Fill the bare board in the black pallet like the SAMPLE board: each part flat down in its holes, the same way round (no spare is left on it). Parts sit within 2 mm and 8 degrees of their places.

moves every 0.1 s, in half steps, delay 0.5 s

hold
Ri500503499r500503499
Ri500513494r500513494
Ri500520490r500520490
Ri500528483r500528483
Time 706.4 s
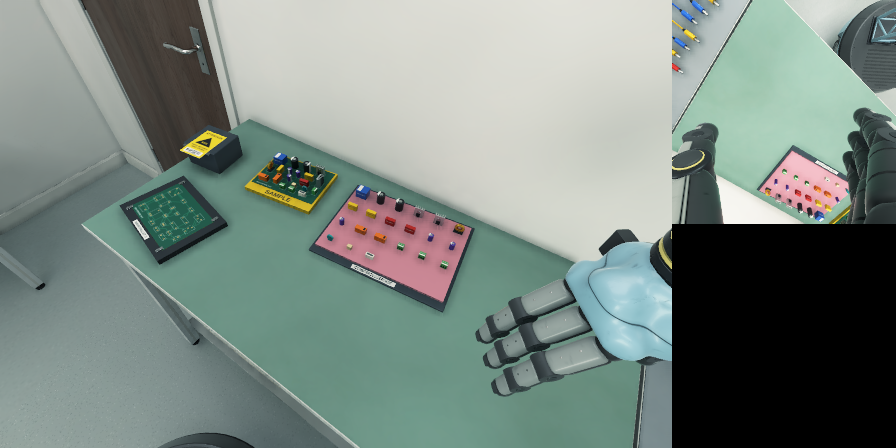C549 R570602285500600500400500497152t500408676i530590678m500590678r470590678e517444235

Ri500521485r500521485
Ri500511491r500511491
Ri500505496r500505496
hold
Ri500507494r500507494
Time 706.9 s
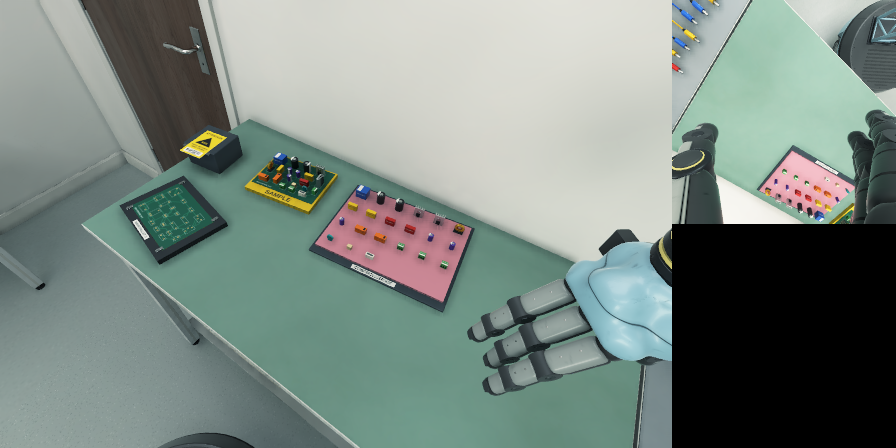C549 R570602285500600500400500497152t500408676i530606671m500590678r470606671e517444235

Rt500504500m500497500
Rt500507500i500503497m500493500r500503497
Rt500510500m500490500
Rt500510499m500490499
Rt500510499m500490499
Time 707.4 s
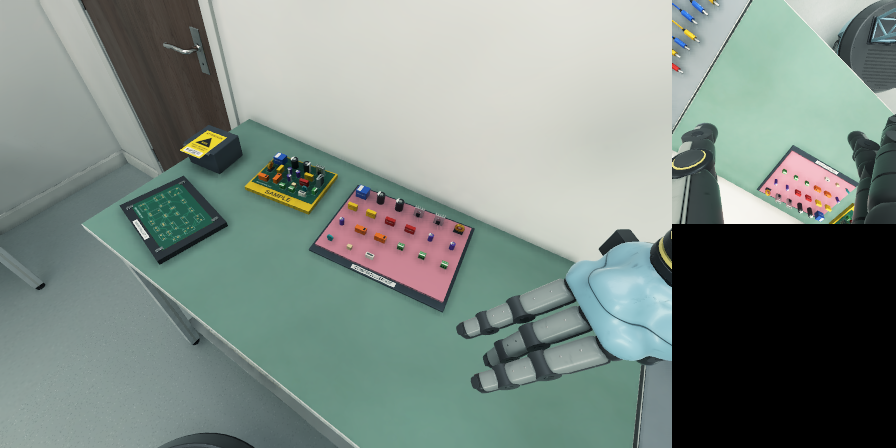C549 R570602285500600500400500497152t500407676i530620661m500590678r470620661e517444235

Rt500508500m500490500
Rt500506500m500490500
Rt500506500m500489500
Rt500507500m500489500
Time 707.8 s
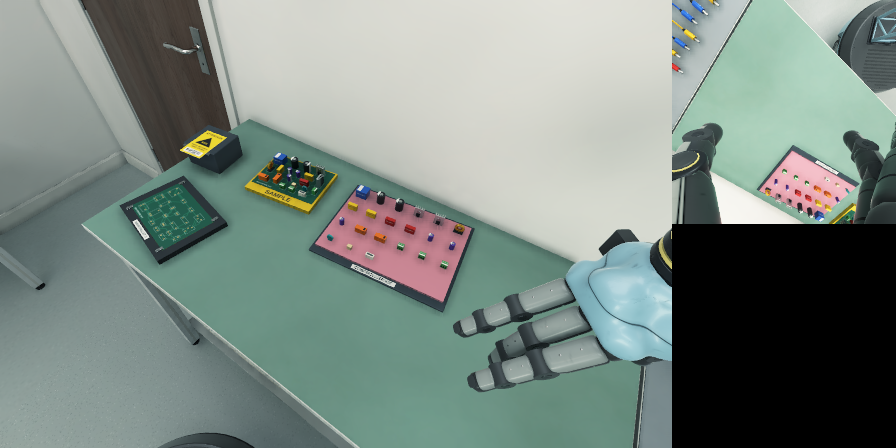C549 R570602285500600500400500497145t500414676i530624657m500583679r470624657e517444235

Rt500508500m500489500
R498500501t500508499m500489500
R498500504t500508500m500489500 B501500497
R496500505500498500500t500508500m500488500 B503500492
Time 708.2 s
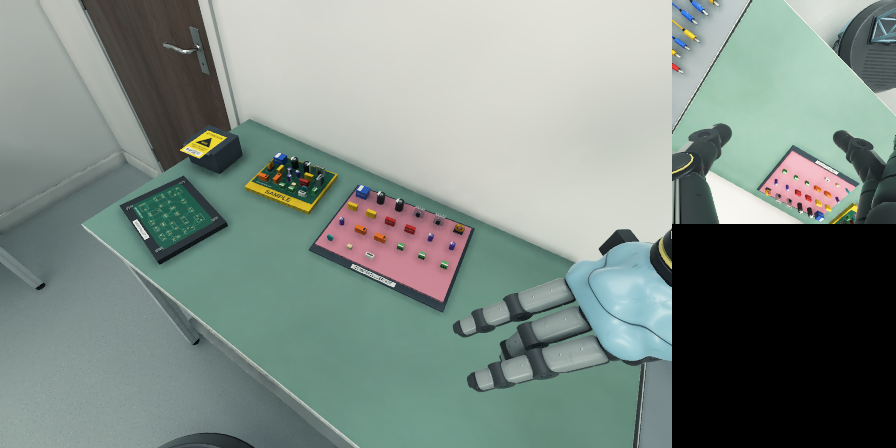C549 R570602285500600500400500497122t500425676i530625657m500570678r470625657e517444235

R494500506t500509500m500488500 B504500487
R493498507500498500500t500510500m500488500 B505500484
R492498510500496500500t500510500m500489500 B506500482
R489500517500494500500t500509500m500489500 B507500482
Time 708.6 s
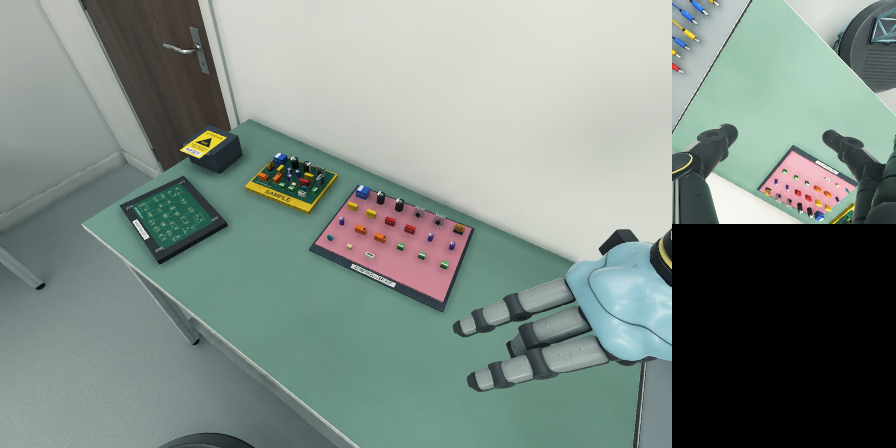C549 R570602285500600500400500497100t500433676i530625657m500556678r470625657e517444235

R488500522500494500500t500509500m500488500 B507500482
R487500525500494500500t500510500m500489500 B506500484
R489498524500494500500t500511500m500495500 B504500488
R492498524500496500500t500512500m500496500 B502500493
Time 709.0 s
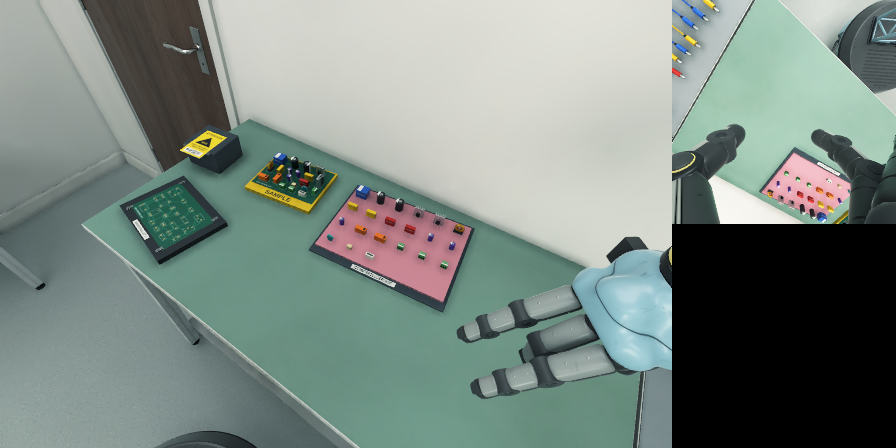C549 R570602282500600499400500500077t500442676i530625657m500542678r470625657e517444233

R493498526500496500500t500512500
R492500524500496500500t500512500
R494500516t500502499m500498499
R497500509500498500500t500506498i500497503m500488497r500497503
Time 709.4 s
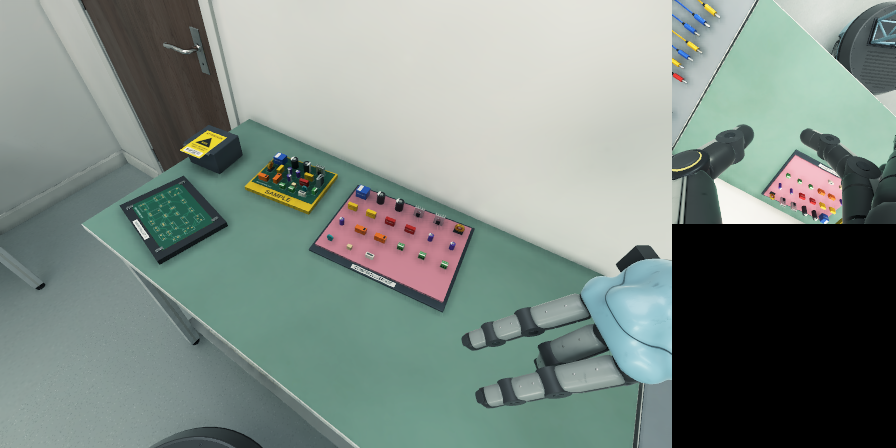C549 R571602281500600499400500500052t500453676i530625657m500528678r470625657e517443232

Rt500503500i500501500m500499500r500501500
Rt500504500m500502501
Rt500503501i500501499r500501499
Rt500502499i500499500m500497499r500499500
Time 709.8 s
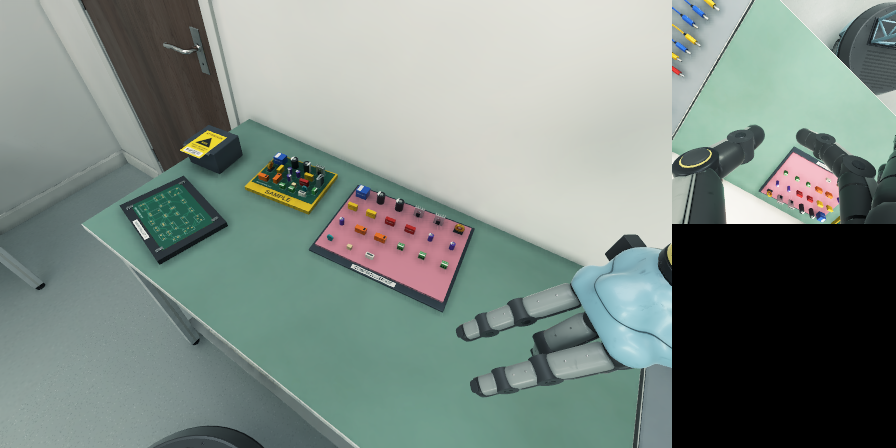C549 R570602284500600499400500498036t500466676i530625657m500525678r470625657e517443235

Rt500507498i500497503m500488496r500497503
Rt500502500i500503497m500502500r500503497
Ri500505496r500505496
Ri500503497r500503497
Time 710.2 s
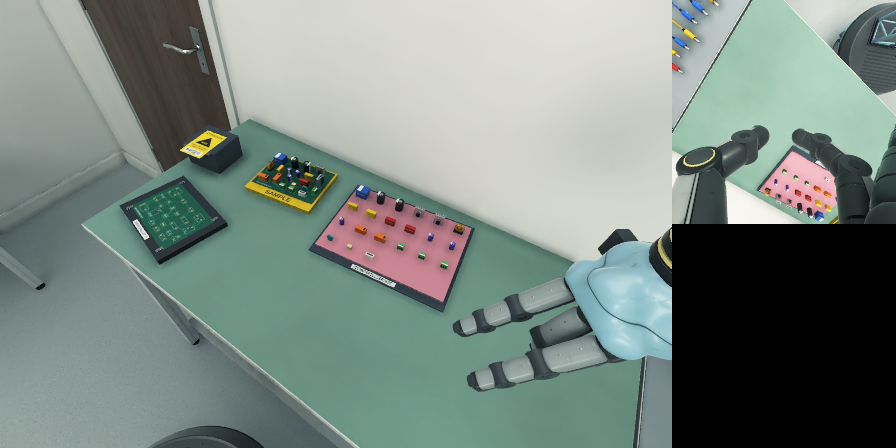C549 R570602286500600499400500497028t500470676i530624657m500521677r470624657e517443236

hold
Ri500500499r500500499e497502499
R500498500i500503497r500503497
Ri500505496r500505496e495502496
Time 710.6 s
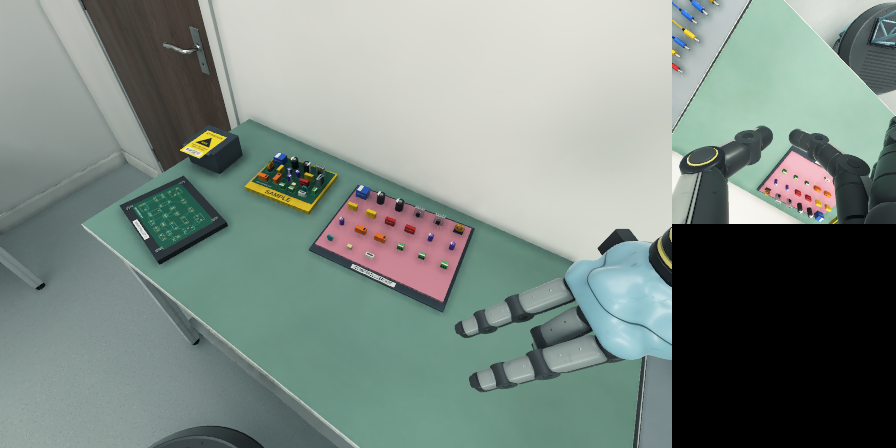C549 R569602286500600499400500497018t500475675i530621660m500516676r470621660e517443236

hold
Ri500503497r500503497e497506495
Re494506494
Re492508495
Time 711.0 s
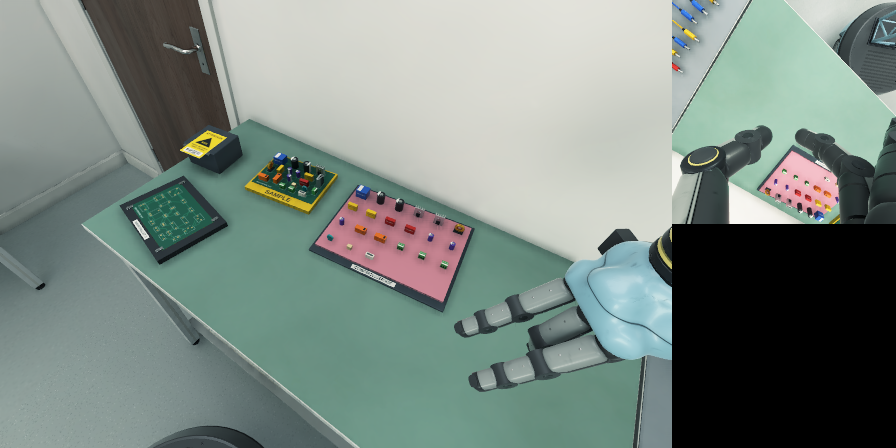C549 R570602286500600499400500497027t500474676i530621660m500524678r470621660e517443236

Re492506495
Re493506493
Re493508493
Re491510494
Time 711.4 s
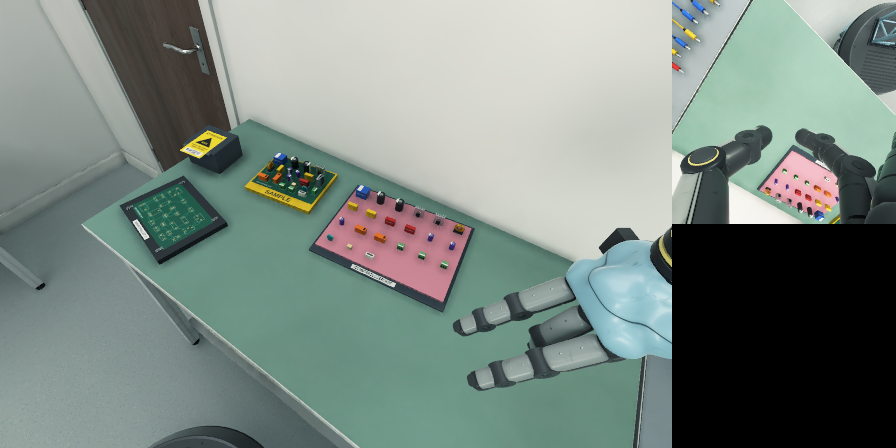C549 R570602286500600499400500497027t500474676i530625657m500524678r470625657e517444235

Re490510495
Re488510493
R498498501e488512493
Re487512492
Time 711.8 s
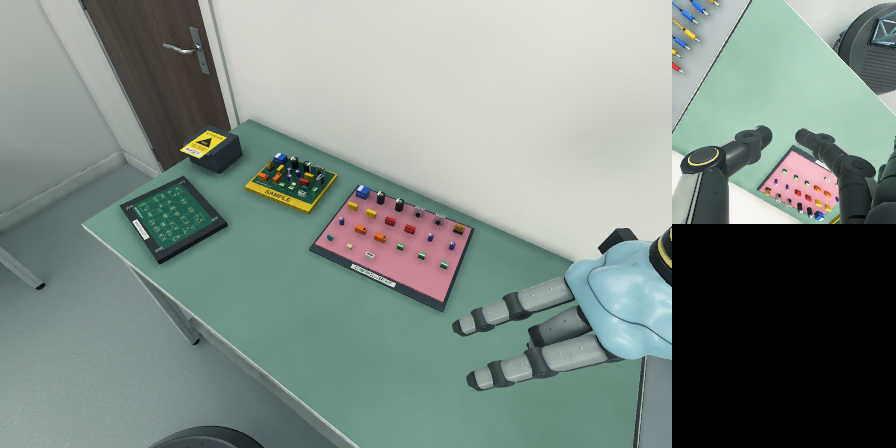C549 R569602286500600499400500497027t500474676i530625657m500524678r470625657e515445234

Re487514492
Re487514492
Re487514492
R500500500e487516494
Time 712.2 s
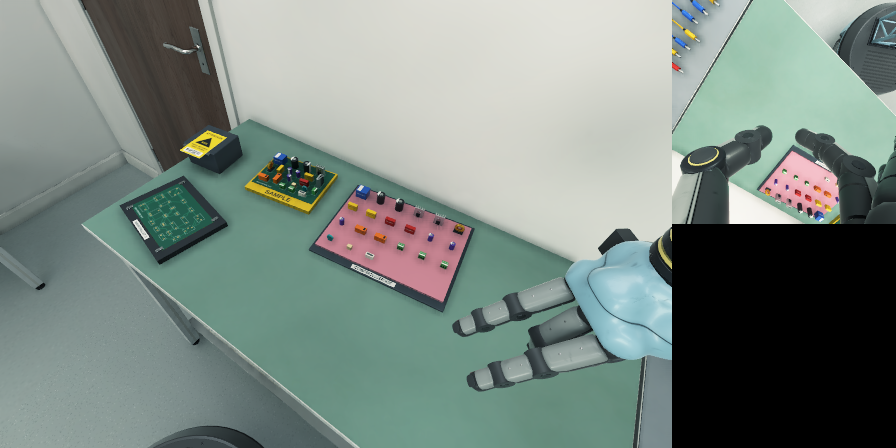C549 R569602285500600499400500497027t500474676i530625657m500524678r470625657e513447233

Re487516494
Re487516494
Re487516494
Re486516493
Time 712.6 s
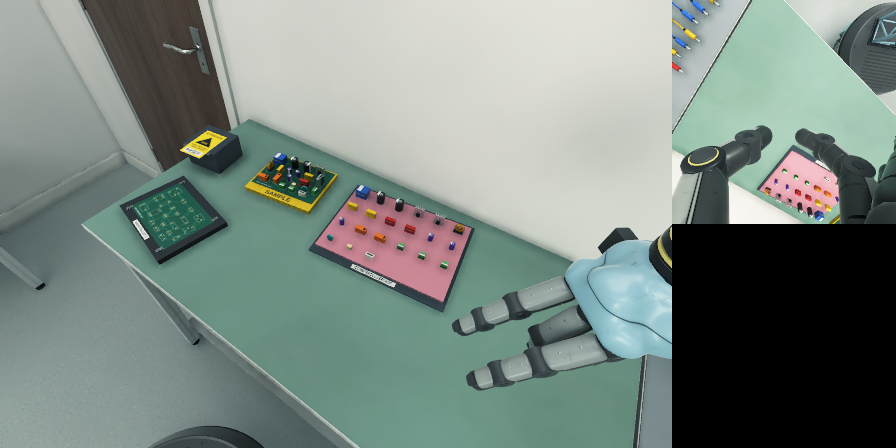C549 R569602286500600499400500497027t500474676i530625657m500524678r470625657e510450231

Re486518493
Re484518494
Re484518494
Re485520495
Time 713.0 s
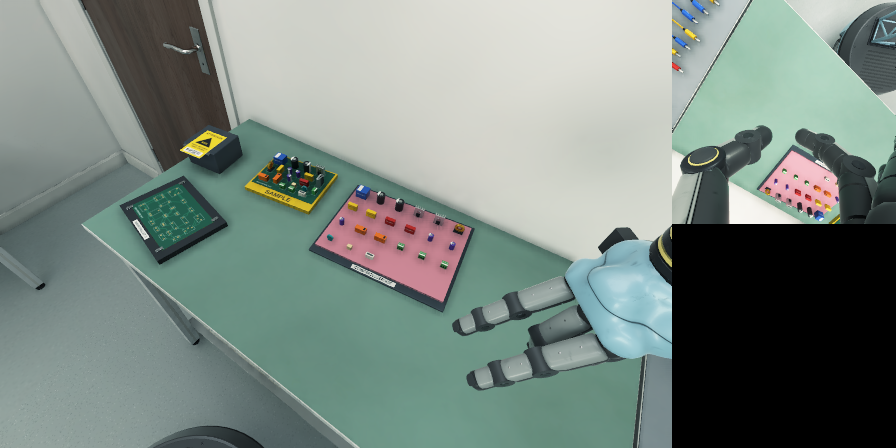C549 R569602286500600499400500497027t500474676i530625657m500524678r470625657e507453230

Re485520495
Re484520494
Re484520494
Re485520495
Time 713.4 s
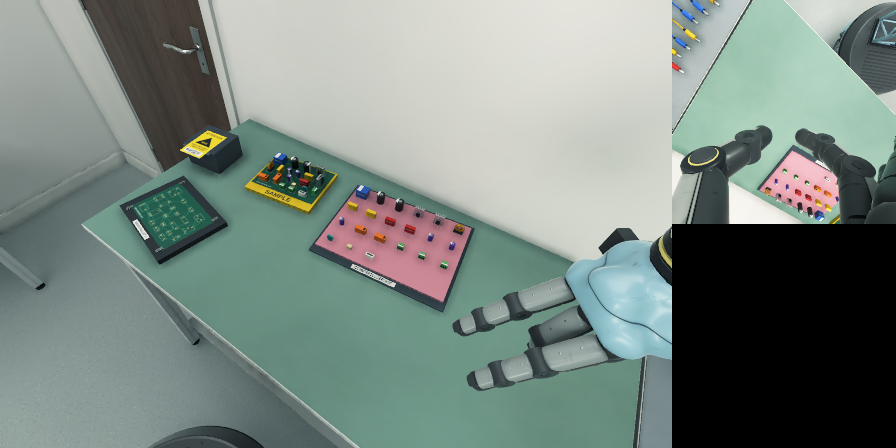C549 R570602285500600499400500497027t500474676i530625657m500524678r470625657e504457229

Re486520497
Re486520497
Re485520495
Re485522495
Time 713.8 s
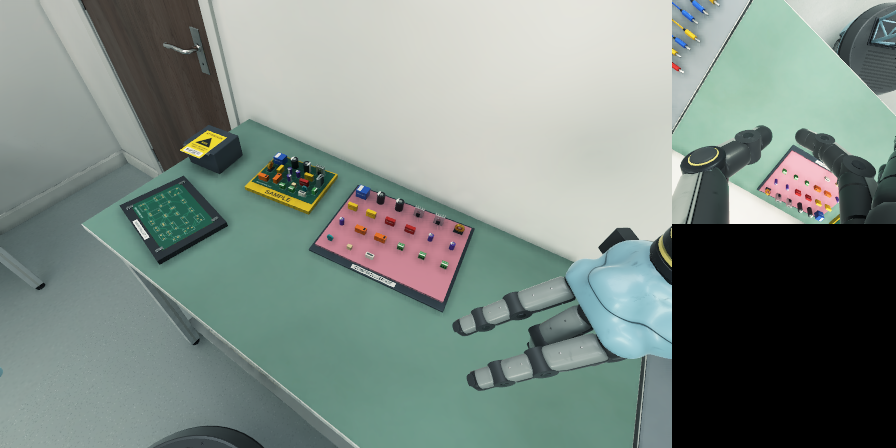C549 R569602285500600499400500497027t500474676i530625657m500524678r470625657e500461227

Re484522498
Re484522498
Re484524498
Re484526498
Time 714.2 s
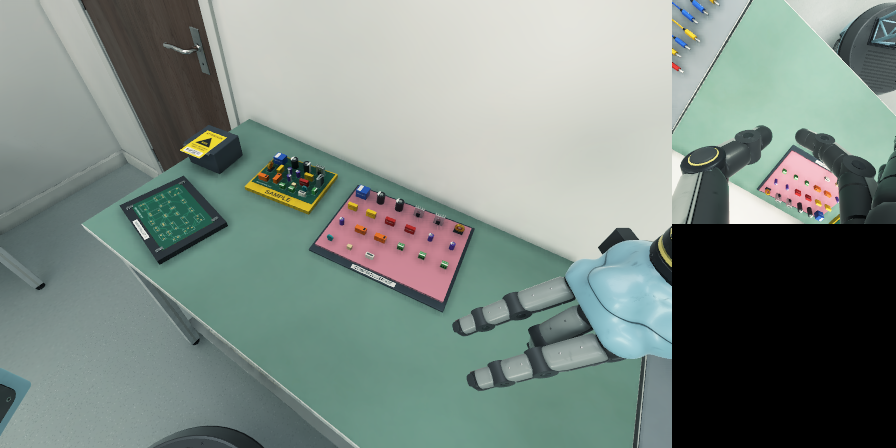C549 R569602286500600499400500497027t500474676i530625657m500524678r470625657e497465227

Re484526498
Re484526498
Re484526498
Re486524497
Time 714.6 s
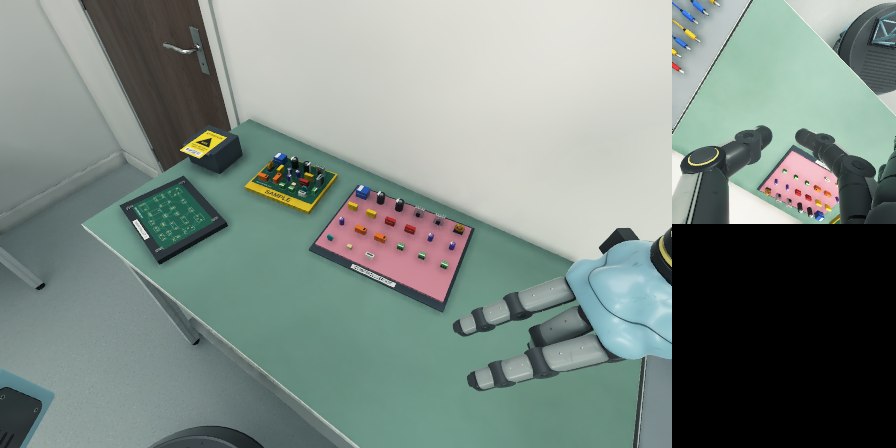C549 R569602285500600499400500497027t500474676i530625657m500524678r470625657e493470226

Re489522498
R500502500e490520499
Re491518501
Re491516501
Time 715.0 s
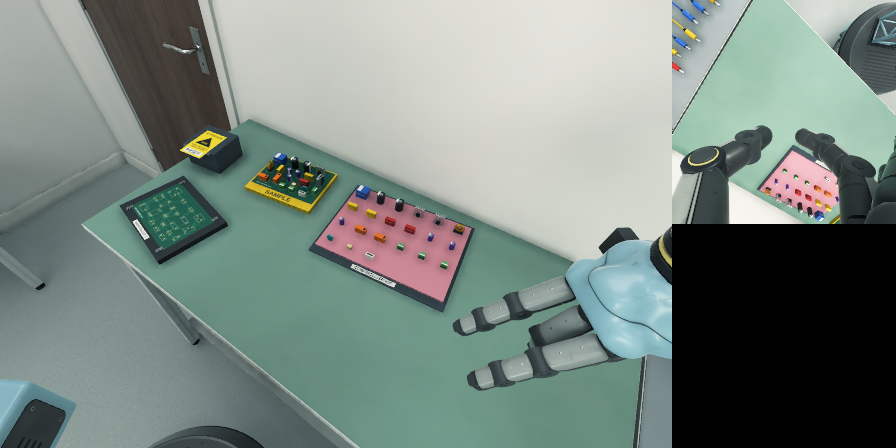C549 R569602286500600499400500497027t500474676i530625657m500524678r470625657e490475225

Re493514500
Re493514500
Re493512500
Re494512499
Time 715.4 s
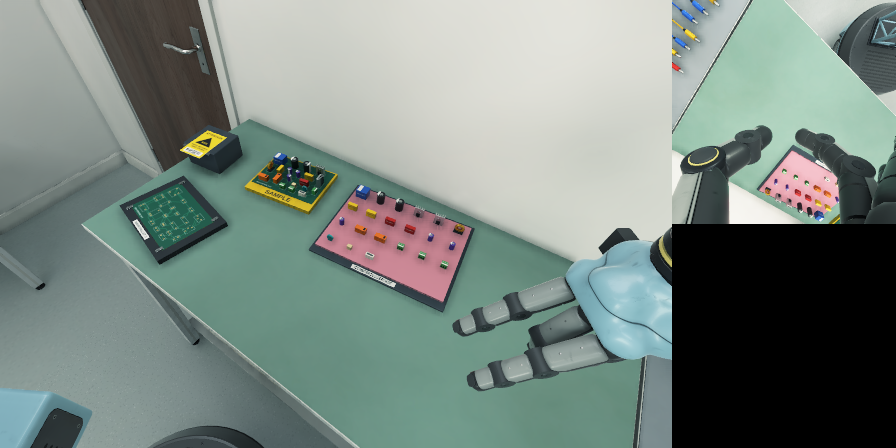C549 R569602285500600499400500497027t500474676i530625657m500524678r470625657e487480225

hold
Re497508499
hold
R500502500
